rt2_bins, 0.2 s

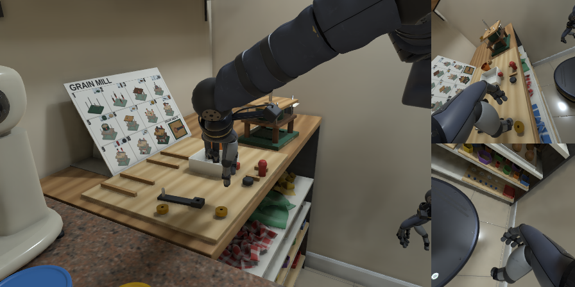R 96 -290 488, -37 0 -93, 93 0 -37, 60, tips 15 9 125, 21 84 126, 4 85 125, -12 85 122, -28 87 109. L 298 534 1001, 1 -1 -100, -66 75 -1, 38, tips 15 -21 124, 24 -73 125, 6 -73 125, -10 -40 66, -22 -39 60. Camera -155 956 1308, 71 -61 -35, -65 -76 -1

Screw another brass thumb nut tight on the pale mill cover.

0 128 128 128 128 128 128 95 128 128 128 128 128 128 128 128 128 128 128 128 128 128 128 123 144 105 128 129 123 156 128 128 128 128 128 128 128 128 128 128 128 128 128 128 128
